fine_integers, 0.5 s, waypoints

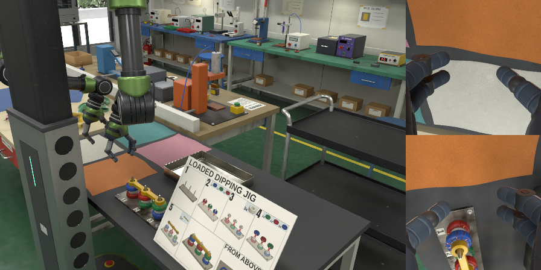R 170 -21 129, 16 -3 -99, 98 -15 16, 51, tips 0 -35 145, 12 34 147, -12 34 146. L 202 184 130, 16 -2 -99, -98 15 -16, 51, tips 0 35 145, 12 -34 147, -12 -34 147. Base. Camera -626 -1132 814, 69 60 -41, 66 -75 2
17048,-2087,12871,22837,19621,1484,5105,0,-3450,14542,1151,3379,14681,-1152,3351,14645,20228,18445,13002,-19732,22963,-1884,5143,0,3482,14539,1152,-3371,14669,-1151,-3371,14669,0,0,0

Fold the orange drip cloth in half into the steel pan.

17186,-2142,6287,23510,20201,538,5132,0,-3422,14549,1152,3281,14635,-1151,3349,14644,20275,18396,6425,-20235,23553,-597,5203,0,3509,14543,1151,-3408,14674,-1152,-3408,14674,1,21,1
